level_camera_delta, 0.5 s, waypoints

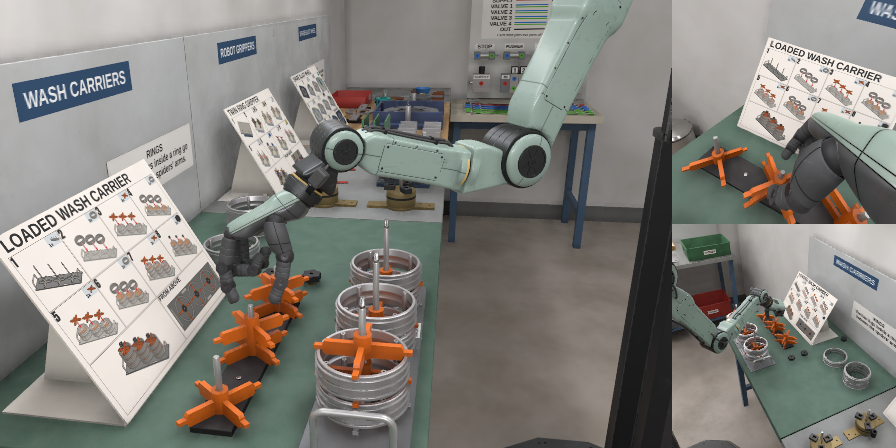R -135 425 848, -3 94 -34, -99 1 13, 28, tips 19 24 149, 20 89 150, 8 53 89, -13 48 79. Base. Camera 543, -1 35 94, 100 2 0

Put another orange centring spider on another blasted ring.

R491516507500505502499t500500500i499500499m500499500r500500500 B500500500
